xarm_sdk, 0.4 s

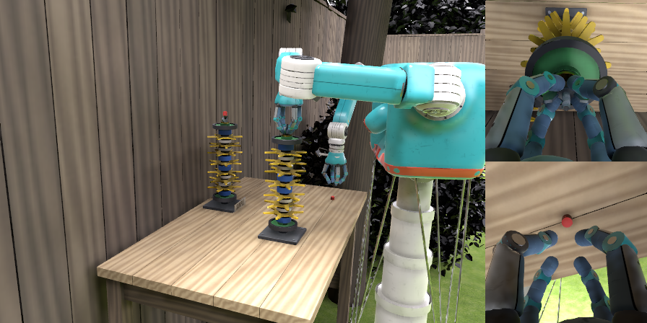R 223 -405 82, 0 0 -100, -98 -21 0, 29, tips 0 -21 123, 21 0 123, 0 21 123, -21 0 123. L 398 14 354, 0 0 -100, -55 84 0, 13, tips 0 11 123, 11 0 122, 0 -15 124, -15 0 123. Base. Camera 316 1302 543, 17 -96 -22, -98 -17 1
right.set_servo_cartesian([222.6, -404.9, 82.3, -180.0, 0.1, -78.0])
right.set_gripper_position(193)
right.move_thumb(0.0, -20.9, 123.3)
right.move_index(21.3, 0.0, 123.3)
right.move_middle(0.0, 21.2, 122.8)
right.move_ring(-21.3, 0.0, 123.3)
left.set_servo_cartesian([398.3, 14.3, 353.7, 179.9, 0.1, -147.0])
left.set_gripper_position(85)
left.move_thumb(0.0, 10.9, 123.3)
left.move_index(11.1, 0.0, 122.5)
left.move_middle(0.0, -15.2, 123.7)
left.move_ring(-15.1, 0.0, 123.0)
base.move(0.0, 0.0, 0.0)

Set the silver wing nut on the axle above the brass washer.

right.set_servo_cartesian([222.9, -404.9, 82.2, -180.0, 0.2, -78.0])
right.move_thumb(0.0, -21.0, 123.3)
right.move_index(20.9, 0.0, 123.6)
right.move_middle(0.0, 21.4, 122.9)
right.move_ring(-21.1, 0.0, 123.5)
left.set_servo_cartesian([398.6, 13.7, 352.1, 179.8, 0.0, -147.0])
left.set_gripper_position(270)
left.move_thumb(0.0, 27.9, 125.0)
left.move_index(18.9, 0.0, 122.2)
left.move_middle(0.0, -28.2, 125.8)
left.move_ring(-26.5, 0.0, 125.0)
base.move(0.2, 0.0, 0.0)
